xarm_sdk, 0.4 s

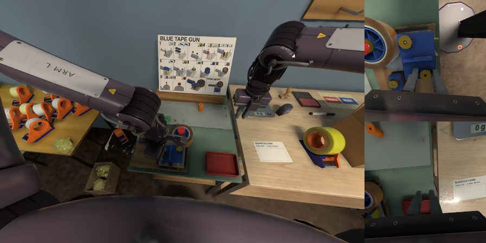R 484 -207 1042, 0 0 -100, 0 -100 0, 16. L 315 111 962, 0 0 -100, -98 18 0, 30. Base. Head 6 53. Camera 130 7 1437, 60 6 -80, 10 -100 0
right.set_servo_cartesian([483.9, -206.6, 1042.3, -179.8, 0.1, 0.0])
right.set_gripper_position(125)
left.set_servo_cartesian([315.3, 110.6, 962.1, -180.0, 0.0, -100.4])
left.set_gripper_position(232)
base.move(0.0, 0.0, 0.0)
head.move(5.7, 52.6)

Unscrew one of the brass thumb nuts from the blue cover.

right.set_servo_cartesian([484.0, -206.6, 1042.3, -179.8, 0.1, 0.0])
left.set_servo_cartesian([315.2, 111.2, 961.8, -180.0, 0.0, -155.3])
head.move(5.8, 52.6)
